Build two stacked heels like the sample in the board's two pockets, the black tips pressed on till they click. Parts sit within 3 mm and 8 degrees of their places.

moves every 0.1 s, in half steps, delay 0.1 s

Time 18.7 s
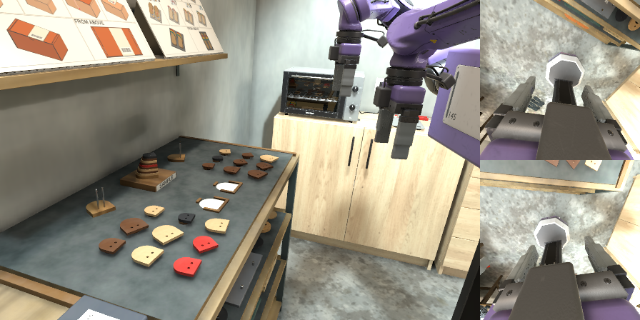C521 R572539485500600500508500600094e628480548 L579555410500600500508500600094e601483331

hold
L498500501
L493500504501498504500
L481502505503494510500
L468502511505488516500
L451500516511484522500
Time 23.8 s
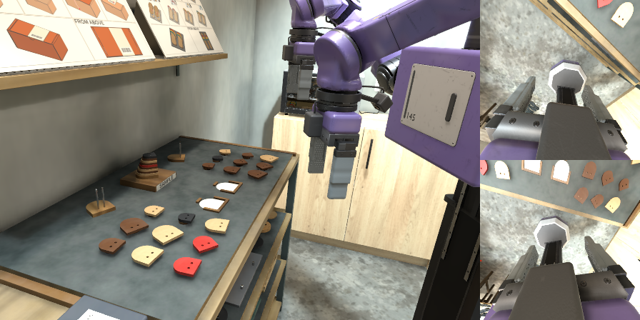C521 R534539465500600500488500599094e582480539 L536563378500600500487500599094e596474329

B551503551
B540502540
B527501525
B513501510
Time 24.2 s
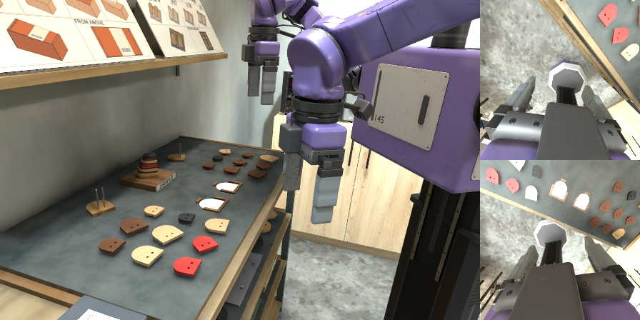C521 R511539446500600500474500597094e545480526 L525563360500600500474500597094e591474320

R509496508 L508494506 B504501496
B503500482
B507500468
L494502502 B512500455
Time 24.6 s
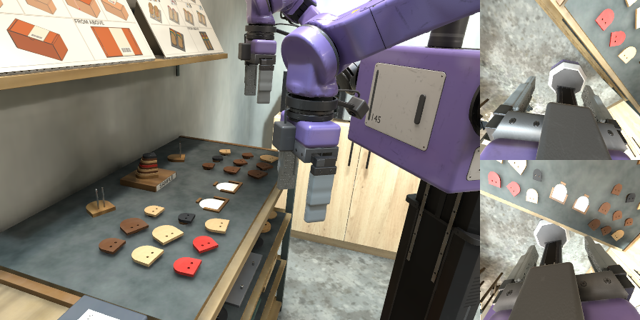C521 R510538449499600500476500597094e542480525 L523562362500600500476500597094e587474319

R493504501 B515500444
B517500434
R502500506 B518499427
R504498505 L504498505 B519499422
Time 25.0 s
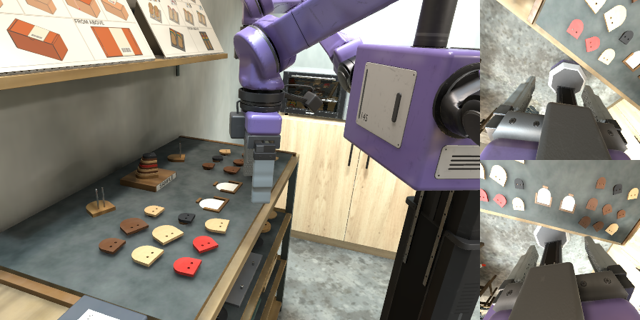C521 R508539464500600500493500600094e551480534 L505563377500600500492500600094e565474323

L501500504500502500500 B520499420
B520499422
L497500500 B519499425
B517499431
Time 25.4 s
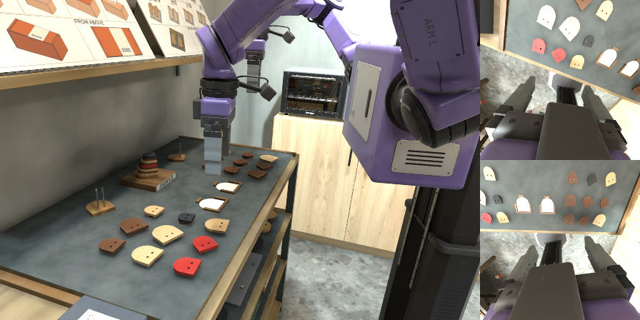C521 R510539486500600500515500599094e569480544 L489563402500600500515500599094e535474336

B515499440
B512499452
B509500465
B505500479
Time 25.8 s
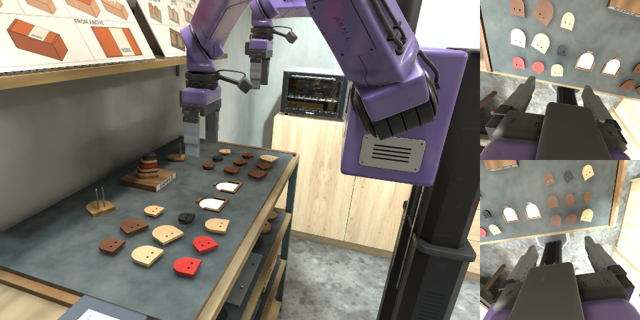C521 R516539501500600500531500595094e583480549 L480562422500600500531500595094e513474350

R499498496 L501500494
L502500493500498500500
hold
R500500497
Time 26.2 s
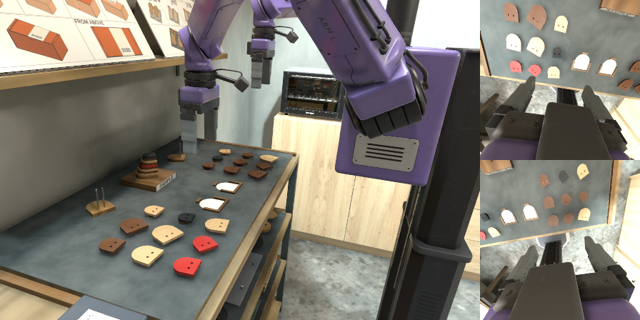C521 R517539503500600500533500594094e587480550 L480562424500600500534500594094e509474353

L498500501
hold
hold
hold
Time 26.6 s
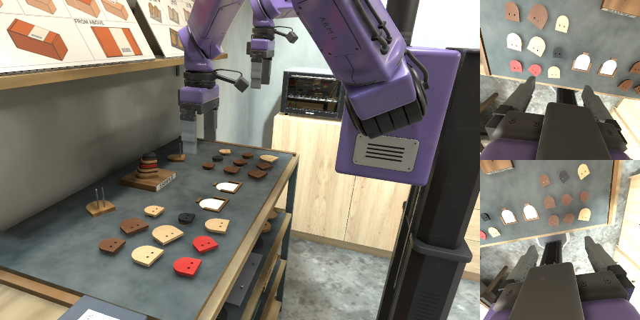C521 R516539503500600500533500594094e586480550 L479562424500600500533500594094e509474353

hold
hold
hold
R491514505500498500500 L487510497500502500500
R482530510500496500500 L471524496500506500500
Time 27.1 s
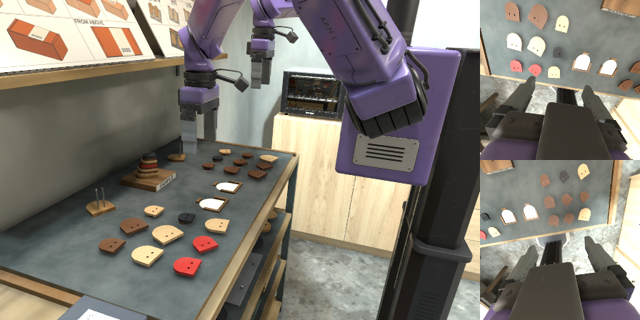C521 R516539503500600500533500594094e586480550 L479562424500600500533500594094e509474353

R469556515500494500500 L447542492500512500500
R454578522500490500500 L426560491500516500500
R443596528500486500500e446540513 L407574488500522500500
R437606531500484500500e438548512 L399582487500528500500
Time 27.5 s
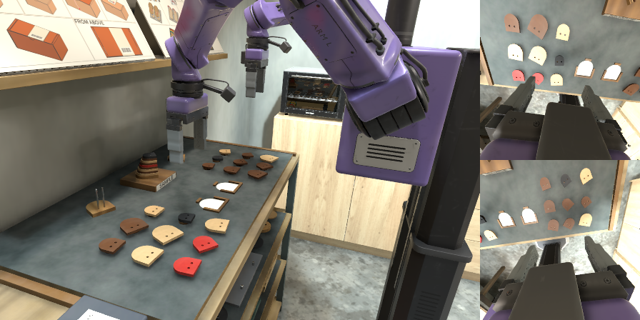C521 R511548505500600500530500596094e582482550 L471569423501600500539500592094e505477354

R436614532500482500500e438552512 L395586485501532502500
R434616533500480500477e437554508 L392588485501534502477
R433616534501478502500e436556503 L389588485501534502500
R428612535500478503500e435558499 L388586486500534503500
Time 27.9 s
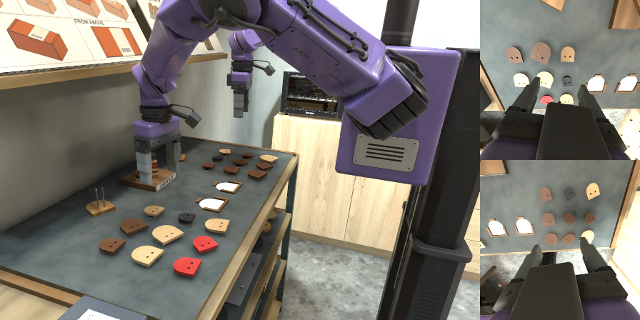C521 R501565511501600500520500598071e572489552 L455582421501600500554499584071e496488358

R421608536500478503500e432560493 L387584494500532503500
R415604538500478503500e430562487 L386580503500528503500
R409598538501478502500e427564480 L391568515501520502500
R404590540501478502500 L401556524501514502500
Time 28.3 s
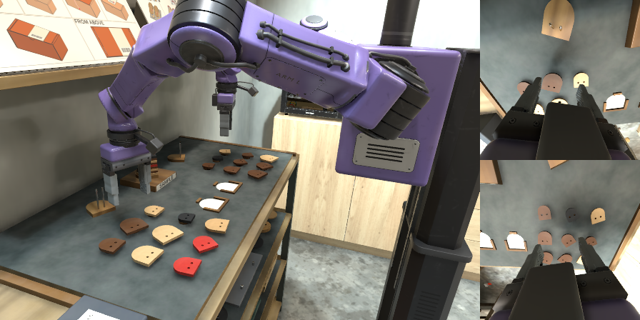C521 R489582516500600500508500600071e562498551 L437595420501600500567500574071e488501364

R396582541501478502500 L420538529
R394574540500480503500 L442524530
R397562538500484503500 L465510523
R404550534500486503500e435568449
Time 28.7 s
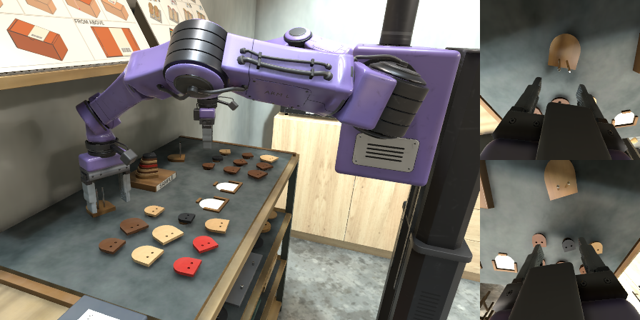C521 R473595523501600500497500600071e549509546 L425602424501600500570499571071e484512375

R421536526501490502500 L492500506
R438526519501492502500
R460516512
hold
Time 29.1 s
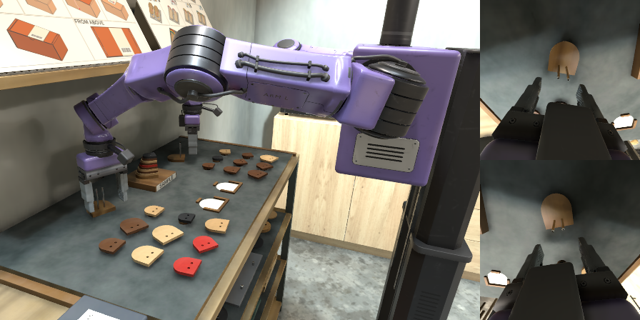C521 R461601527501600500491500600071e540518539 L423602426500600500570500571071e484514377

hold
hold
R498498501
hold
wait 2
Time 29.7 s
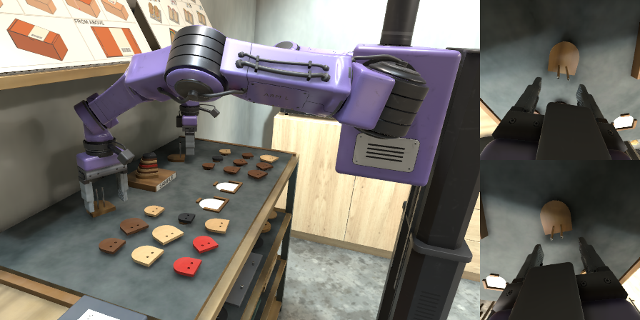C521 R459602528500600500490500600071e538520537 L423602426500600500570500571071e484514377

L490504510
L478510521
L468518531498498501500
L464522535
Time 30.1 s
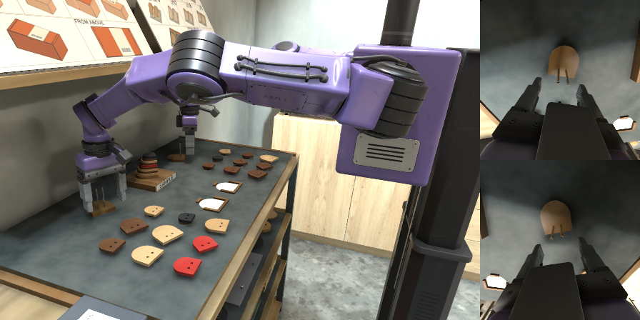C521 R459602528500600500490500600071e538520537 L421603427500600500570500571071e484516379

L470526530
L481526521
L490522510
L497516505
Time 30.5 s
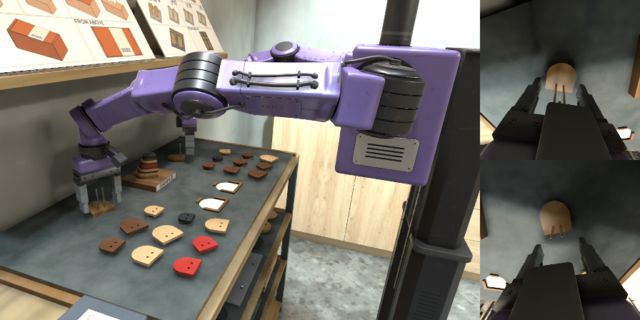C521 R459602528500600500490500600071e538520537 L417607432500600499570500572071e484524389

L498510501
hold
L500502500
hold
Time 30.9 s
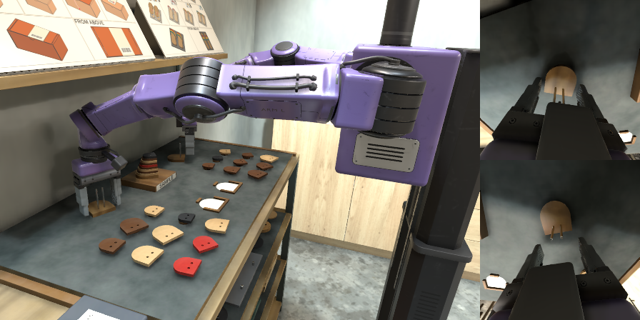C521 R459602528500600500490500600071e538520537 L417609432500600500570501572071e484526391

L502500499500500500484
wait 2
L500500500
L504492502
L513480503500500500497
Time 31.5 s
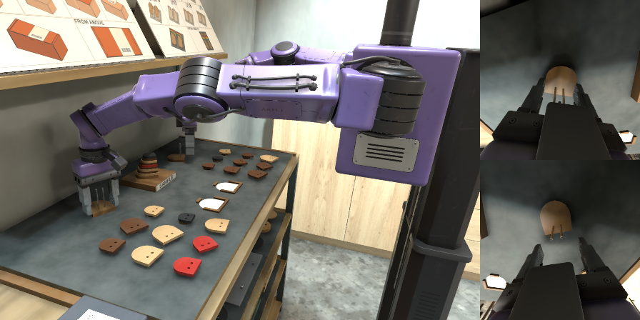C521 R459602528500600500490500600071e538520537 L417609432500600500570501572058e484526390

L536466507500496500500e496448460
L568458514500490500500
L602456520500484500500
L625456524500480500500
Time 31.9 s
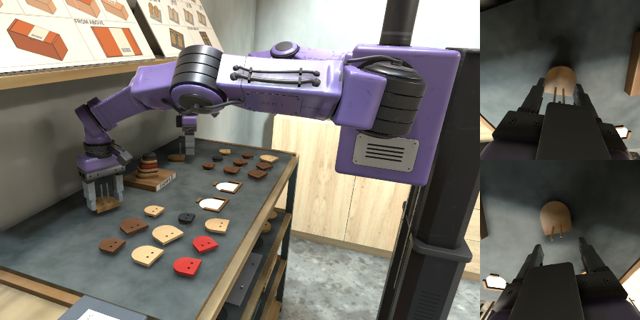C521 R459602528500600500490500600071e538520537 L421605433499600500568501573058e484519386

L640458525502476499500
L647460525500472497500e525406464
R500500500 L650460525500470497500e529412476
L650462525500470497500e534416488
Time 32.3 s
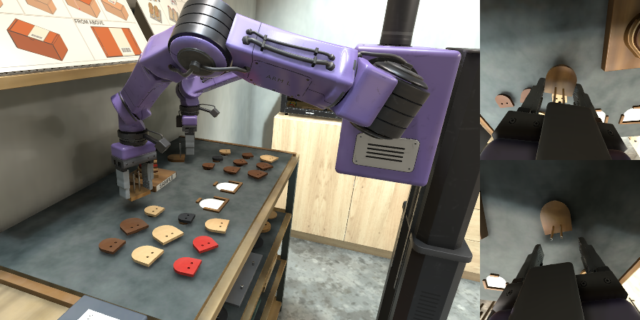C521 R459602528500600500490500600071e538520537 L441598437499600500559501581058e486503378

L649462528500470497500e537418501
L649462528499470498500e541420513
L644464527499474498500e542428517
L633470523499478498500e541436521
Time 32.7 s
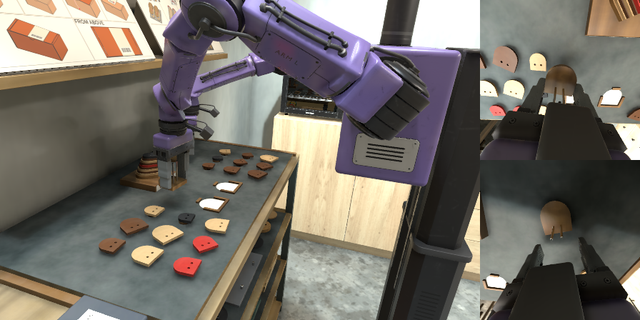C521 R459602528500600500490500600071e538520536 L464592441499600500545500589058e492490377

L612478520499482498500e536450522
L588488516500486497500
L560496513
L535500508
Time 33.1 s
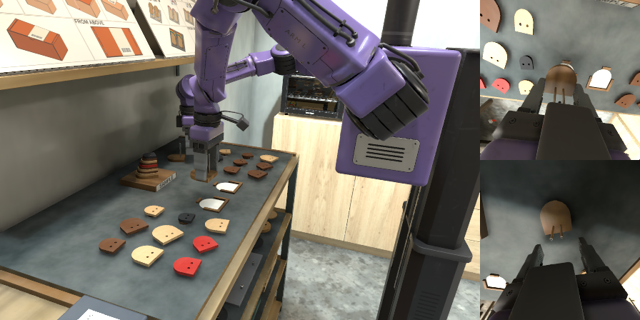C521 R459602528500600500490500600071e538520536 L483588444499600500535501594058e498481380

L515500503500498500500
L506500501
hold
hold
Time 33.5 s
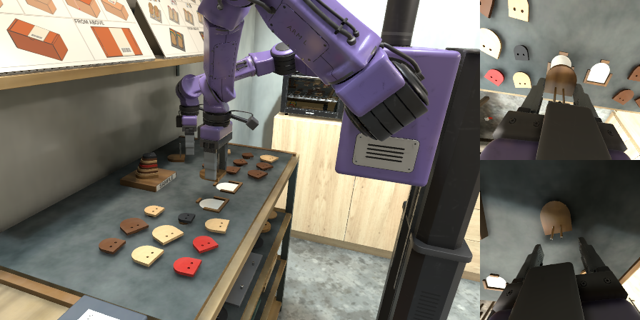C521 R459602528500600500490500600071e538520537 L487588445500600500533500594058e499479382

hold
hold
R489504499 L500516500
R477508498 L500534500
R468512495 L500560500
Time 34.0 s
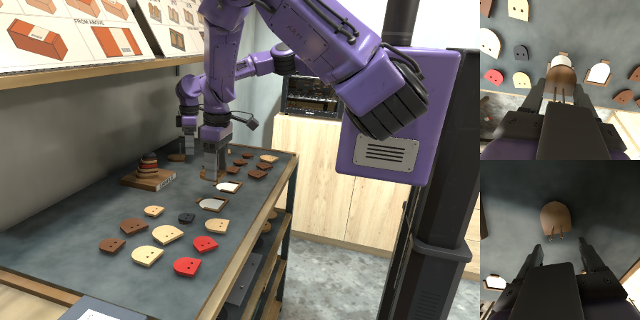C521 R459602528500600500490500600071e538520536 L487589445500600500533500594058e499479382

R462514495 L498576501502498499500e476536530
R462518495 L500580500e474540531
R465518498 L502574499e477540529
R475520497500500500500 L502558499
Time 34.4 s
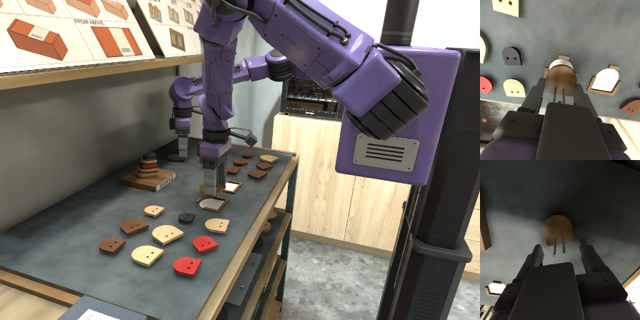C521 R453604527500600500490500600071e534525530 L487600445500600500533500595058e496484387

R483520498 L502542499
R492516499 L500528500
R497514500 L500518500
L500512500
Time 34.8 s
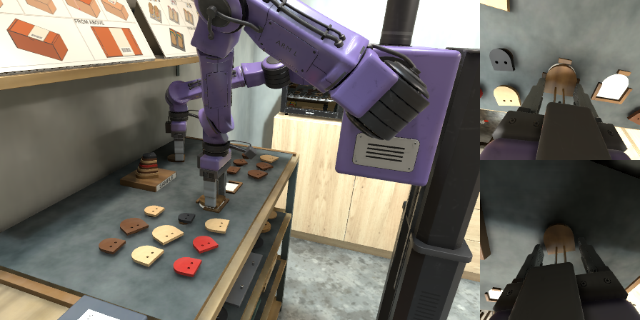C521 R450607527500600500490500600071e531530524 L487607445500600500533500595058e494488390

R500506500
hold
hold
L500500500
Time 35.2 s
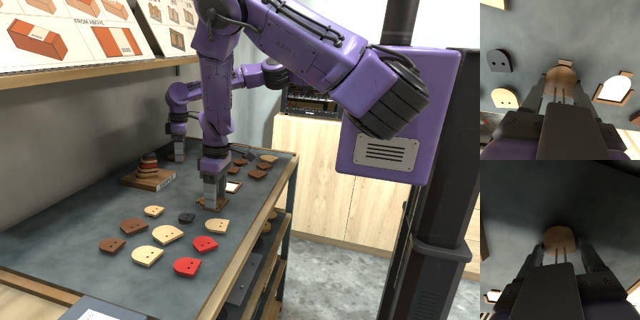C521 R450608527500600500490500600071e531530523 L487608445500600500533500595058e494489391

R500500500500500500484 L500500500500500500511
hold
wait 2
R502498499 L500498500
R506486492500502500497 L500482500500502500500
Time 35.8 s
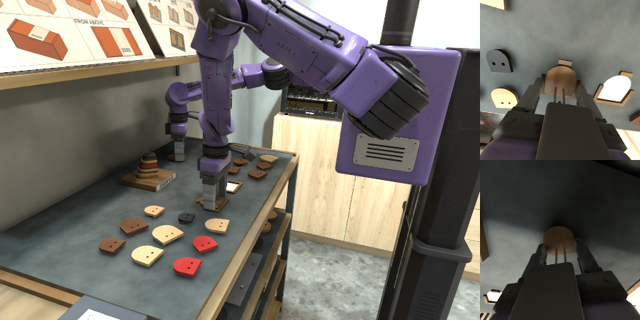C521 R450608527500600500490500600058e530531523 L487608445500600500533500595069e494489391

R515472483 L499460498500504500500
R534460459500508500500 L497428490500508500500
R558456435500512500500e535428562 L491406476500514500500e517458429
R578456413500518500500e541420562 L475402448500520500500e517462398
